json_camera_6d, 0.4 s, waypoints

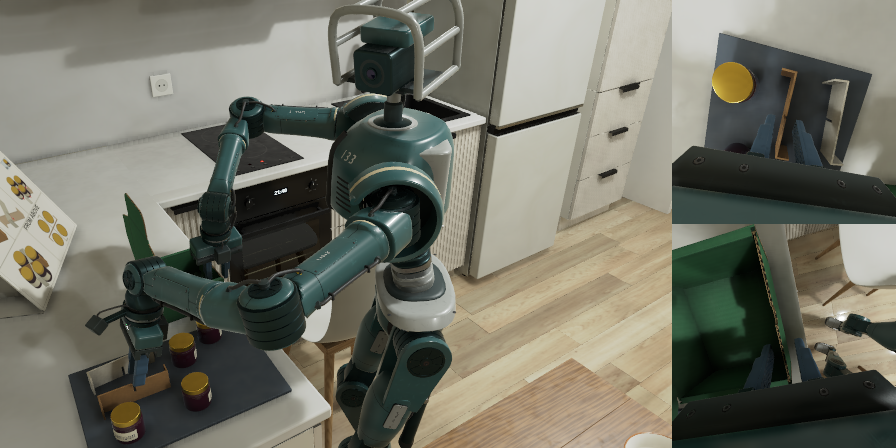R -286 122 1374, -12 76 63, 83 -27 48, 30. L -372 279 1070, -21 91 37, -52 -42 74, 26. Base. Camera 839, 0 -87 -49
{"right": {"position": [-0.286, 0.122, 1.374], "rotation": [-0.540, -0.584, 0.605, 0.833, -0.273, 0.481], "gripper": 0.030}, "left": {"position": [-0.372, 0.279, 1.070], "rotation": [-0.829, 0.037, -0.558, -0.520, -0.419, 0.744], "gripper": 0.026}, "base": [0.000, 0.000, 0.000]}

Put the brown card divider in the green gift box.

{"right": {"position": [-0.276, 0.065, 1.353], "rotation": [-0.543, -0.578, 0.609, 0.832, -0.272, 0.483], "gripper": 0.030}, "left": {"position": [-0.378, 0.306, 1.083], "rotation": [-0.826, 0.027, -0.563, -0.520, -0.422, 0.743], "gripper": 0.026}, "base": [-0.001, 0.000, 0.000]}
